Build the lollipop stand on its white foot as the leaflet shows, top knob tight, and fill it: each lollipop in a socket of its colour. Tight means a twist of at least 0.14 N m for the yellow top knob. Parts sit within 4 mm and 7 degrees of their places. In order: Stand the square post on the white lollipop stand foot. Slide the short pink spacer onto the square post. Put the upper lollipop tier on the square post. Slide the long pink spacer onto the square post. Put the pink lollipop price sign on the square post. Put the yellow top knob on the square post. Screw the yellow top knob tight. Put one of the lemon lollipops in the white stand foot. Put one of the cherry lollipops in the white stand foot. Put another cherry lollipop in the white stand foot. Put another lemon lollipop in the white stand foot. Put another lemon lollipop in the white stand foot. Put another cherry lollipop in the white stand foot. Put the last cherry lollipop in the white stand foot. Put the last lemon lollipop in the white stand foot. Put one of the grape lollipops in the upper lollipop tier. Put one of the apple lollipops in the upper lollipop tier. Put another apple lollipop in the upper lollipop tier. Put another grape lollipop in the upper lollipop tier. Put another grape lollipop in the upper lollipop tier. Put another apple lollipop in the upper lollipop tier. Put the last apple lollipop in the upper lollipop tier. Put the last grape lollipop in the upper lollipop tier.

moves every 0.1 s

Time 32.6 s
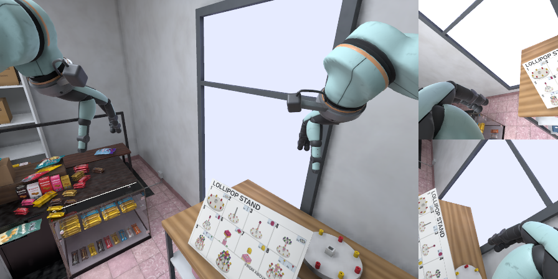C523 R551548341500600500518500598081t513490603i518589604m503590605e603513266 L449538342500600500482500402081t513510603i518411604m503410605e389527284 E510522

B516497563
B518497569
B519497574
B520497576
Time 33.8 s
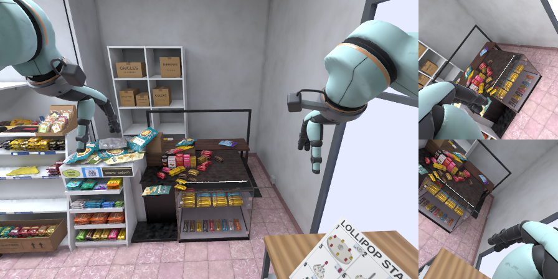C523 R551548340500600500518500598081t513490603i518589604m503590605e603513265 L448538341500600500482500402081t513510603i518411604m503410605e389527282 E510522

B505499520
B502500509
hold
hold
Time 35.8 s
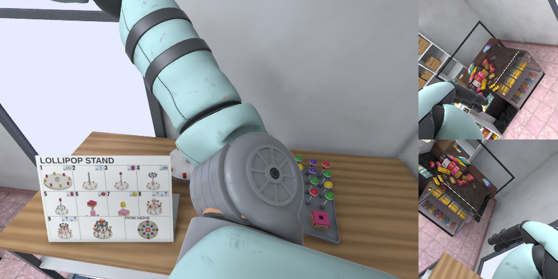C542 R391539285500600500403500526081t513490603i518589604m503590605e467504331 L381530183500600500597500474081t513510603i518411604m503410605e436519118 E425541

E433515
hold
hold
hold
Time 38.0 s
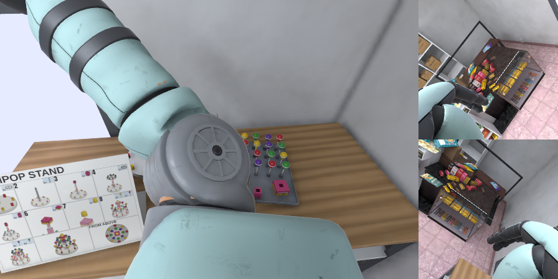C544 R384541257504599485400505506081t513490603i520589604m506590605e448506324 L391529163500600500600500492081t513510603i518411604m503410605e456518109 E415544

R512507463472498491500e491518506
R517504456465499488500e489524508
R521495452458500484500e488529510
R523483453452503478500e489534512
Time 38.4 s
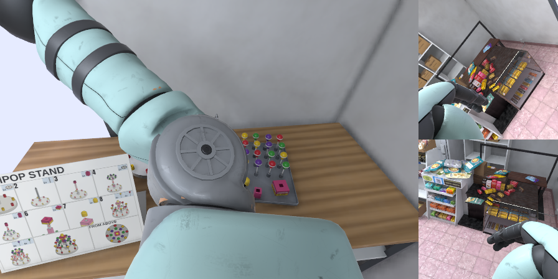C544 R392540236523573436404528497081t513490603i520589604m506590605e444515327 L391529163500600500600500492081t513510603i518411604m503410605e456518109 E415544

R523469460446505472500e490540513
R520454472440508465500e493544515
R512440490436509457500e497547517
R500432514433509450500e500551517
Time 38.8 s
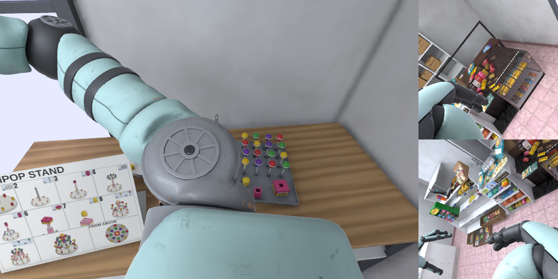C544 R398516225528480406429562466081t513490603i520589604m506590605e441532333 L391529163500600500600500492081t513510603i518411604m503410605e456518109 E415544

R485434541431509444500
R470445569429507440500
R459466592427505438500
R454493610425503437500
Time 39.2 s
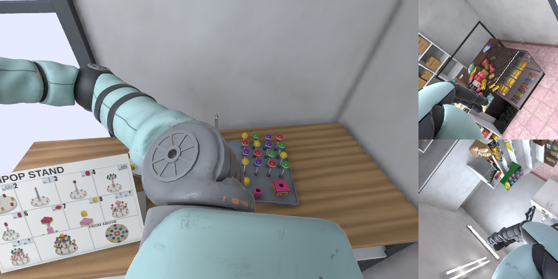C544 R381494260459412475477536410081t513490603i520589604m506590605e445554341 L391529163500600500600500492081t513510603i518411604m503410605e456518109 E415544

R457523619424503440500
R467550620425505445500
R482573616426508450500
R500589609429512455500
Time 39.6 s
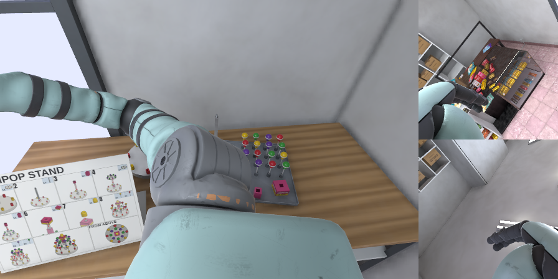C544 R367521313412487546465452419081t513490603i520589604m506590605e459577346 L391529163500600500600500492081t513510603i518411604m503410605e456518108 E415544

R520598599435517460500e543550500
R540601588441521463500e546547495
R556597576448522467500e548542492
R568588563455523471500e550534492
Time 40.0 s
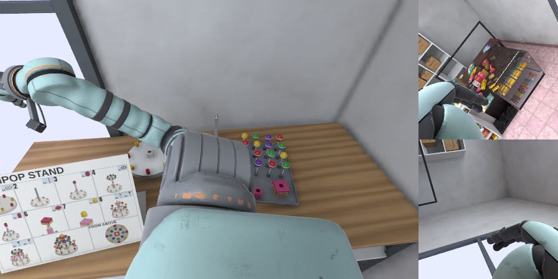C544 R386567349441570542420441487081t513490603i520589604m506590605e480597346 L391529163500600500600500492081t513510603i518411604m503410605e456518108 E415544

R577578552461524473500e550527491
R580565541468523476500e548519491
R579552531474522478500e546512492
R575540523480520481500e541507492
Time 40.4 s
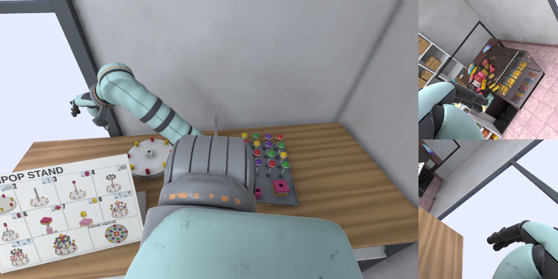C544 R421595365479597516410475535081t513490603i520589604m506590605e502607341 L390529163500600500600500492081t513510603i518411604m503410605e455518108 E415544

R568529518484517484500e537504492
R558521513488514487500e531501494
R546514509492511490500e525499496
R533508506494508492500e518498498
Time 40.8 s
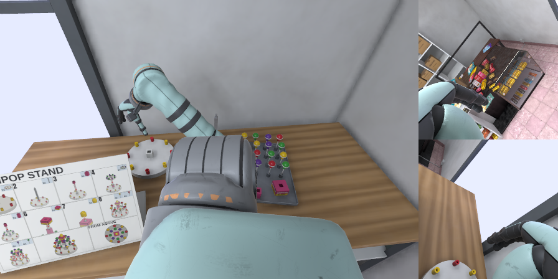C544 R444604370497600502416496554081t513490603i520589604m506590605e516609338 L390529163500600500600500492081t513510603i518411604m503410605e455518108 E415544

R519504503497505495500e510498499
R508501501e504498500
Re501499501
R500498500500500499500
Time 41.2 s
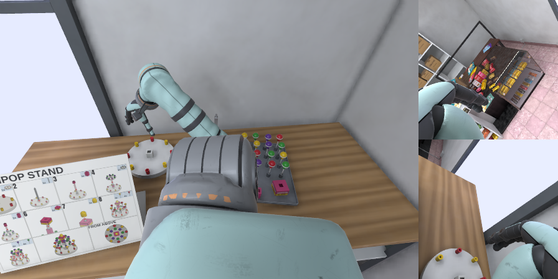C544 R448605371500600500417500556081t513490603i520589604m506590605e519608337 L390529163500600500600500492081t513510603i518411604m503410605e455518108 E415544

hold
hold
Re488509493
Re474518486
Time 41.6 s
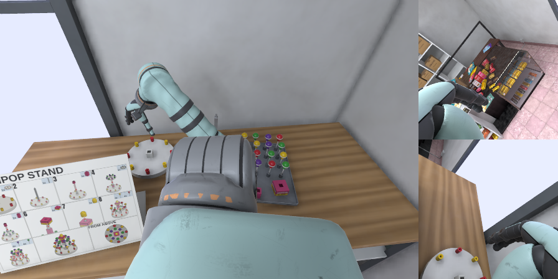C544 R448605371500600500417500556081t513490603i520589604m506590605e517610337 L390529163500600500600500492081t513510603i518411604m503410605e455518108 E415544

Re468519484
R500499499e471515486
Re484507493
hold
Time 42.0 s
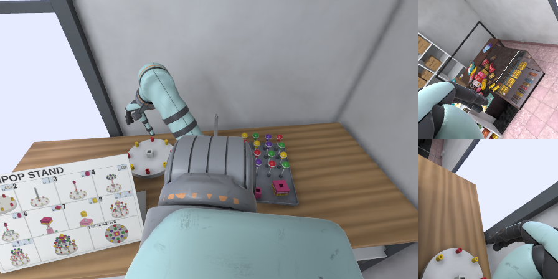C544 R448605371500600500417500556081t513490603i520589604m506590605e506616331 L390529163500600500600500492081t513510603i518411604m503410605e455518109 E415544

hold
hold
R509500504502499499500t500504501i500493501m500496500
R516503508505497497500t500510501i500487501m500490500
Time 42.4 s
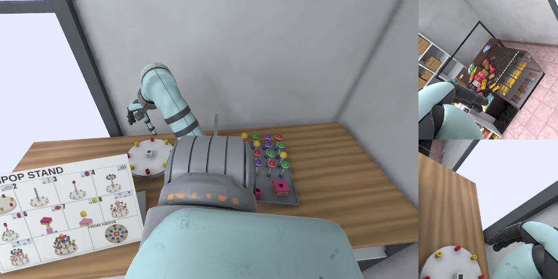C544 R450606372501600502417500555081t513492604i520585605m506587605e507616331 L390529163500600500600500492081t513510603i518411604m503410605e455518108 E415544

R523510512508495495500t500511501i500486501m500488500
R530516515511494493500t500513500i500489500m500488500e508512481
R533519517513493492500t500511500i500489500m500488500e509513476
R532521517514493492500t500512500i500489500m500488500e514511475
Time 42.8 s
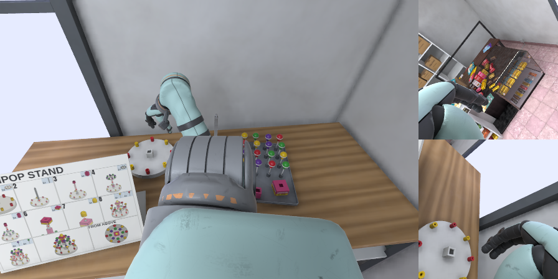C544 R463613380510598520412500547051t513507605i520569606m505572605e511620324 L390529163500600500600500492081t513510603i518411604m503410605e455518108 E415544

R531521516515493492500t500513500i500490500m500488500e518509475
R532522515515492493500i500495500m500495500e521508475
R531522515515492493500t500503500i500497500m500495500
R530521515516492493500m500499500
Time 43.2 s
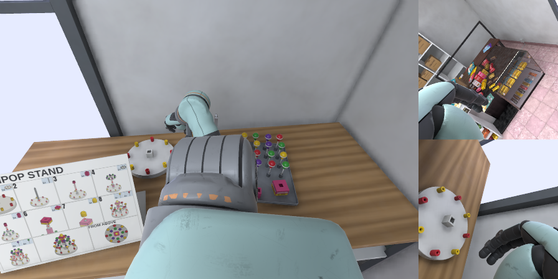C544 R477623388516589542407500536033t513516605i520562606m505563605e519623313 L390529163500600500600500492081t513510603i518411604m503410605e455518109 E415544

R530521515516492494500t500505499i500495499m500496499
R530521515516492495500t500502500i500499500m500498500
R531522516516492495500t500506499i500497499m500497499
R531523517516492496500t500499500i500502500m500500501e516498479
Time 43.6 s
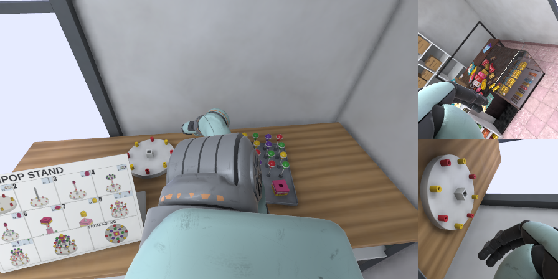C544 R490633396516575564403500524027t513520604i520558605m505560605e529624302 L390529163500600500600500492081t513510603i518411604m503410605e455518109 E415544

R531523517516492497500e515497482
R531524518516492497500m500501500
R530525519515493497500
R528523519514494498500
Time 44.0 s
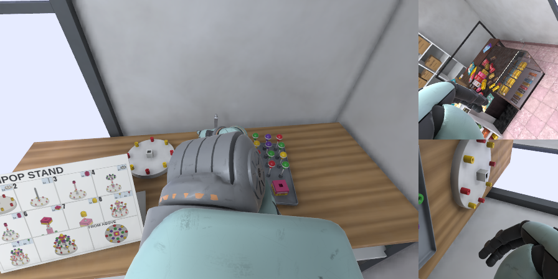C544 R503643405511558581401500513030t513518604i520561605m505561605e537621298 L390529163500600500600500492081t513510603i518411604m503410605e455518109 E415544

R519517516510496499500
R510510512505498500500
R503504507502499500500
hold
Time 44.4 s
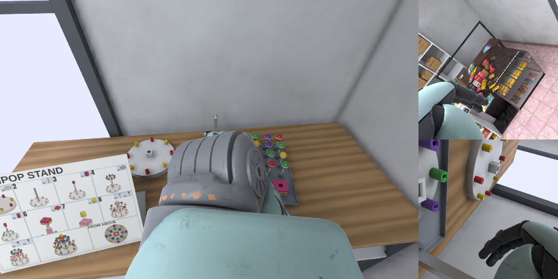C544 R508648409509552585401500510030t513518604i520561605m505561605e540619300 L390529163500600500600500492081t513510603i518411604m503410605e455518108 E415544

hold
hold
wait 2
R499499500
R498498500
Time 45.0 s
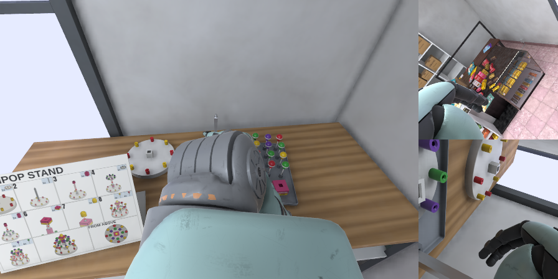C544 R507648409509552585401500510030t513518604i520561605m505561605e540619300 L390529163500600500600500492081t513510603i518411604m503410605e455518109 E415544

hold
hold
R500499500
hold
R501499501500499500500
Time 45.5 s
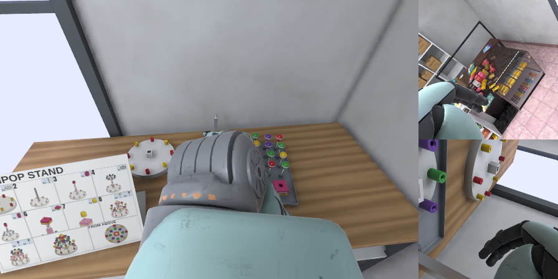C544 R507647409509552585401500510030t513518604i520561605m505561605e540619300 L390529163500600500600500492081t513510603i518411604m503410605e455518109 E415544

R501500503500497501500
R502501507500496502500
R503504511500496502500
R503507514500497501500t500505500i500496500m500496500
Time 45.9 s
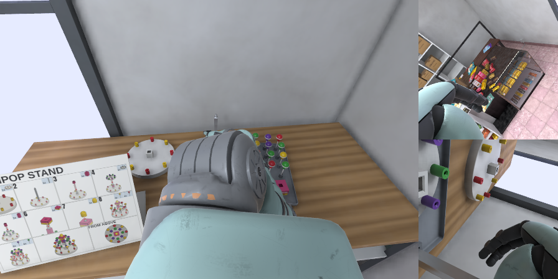C544 R508649412503552586400498505030t513518604i520561605m505561605e541618304 L390529163500600500600500492081t513510603i518411604m503410605e455518109 E415544

R502508517
R501507515500499500500i500496500m500496500
R500504509t500504500i500496500m500496500
R500501504t500503500i500496500m500496500
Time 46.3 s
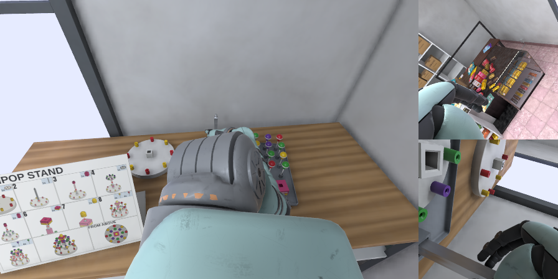C544 R508652418501552586400497503021t513523604i520556605m505556605e538617310 L390529163500600500600500492081t513510603i518411604m503410605e455518108 E415544

Rt500503500i500496500m500496500
Rt500503500i500496500m500496500
Rt500503500i500496500m500496500
R500499500t500504500i500495500m500496500
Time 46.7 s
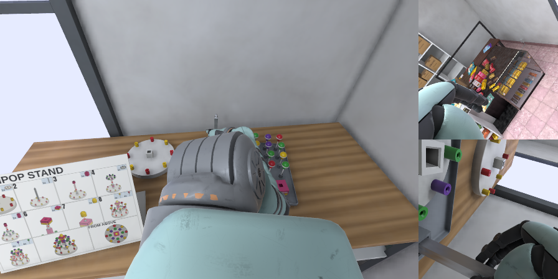C544 R508652418501552586400497503013t513526604i520551605m505552605e538617311 L390529163500600500600500492081t513510603i518411604m503410605e455518109 E415544

Rt500499500i500495500m500495500
Rt500502500i500499500m500499500
Rt500507498i499498499m500499499
Rt501512496i499497498m500498498
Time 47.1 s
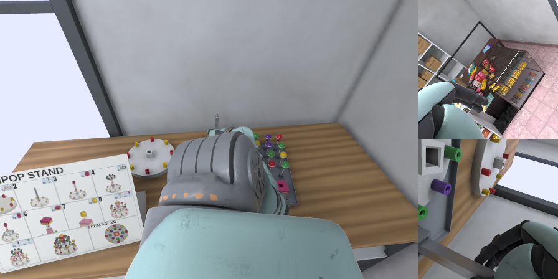C544 R508652418501552586400497503011t513526605i520550606m506550605e538617311 L390529163500600500600500492081t513510603i518411604m503410605e455518109 E415544

Rt501512496i499496498m500496498
Rt501511497i499494498m499495498
hold
hold
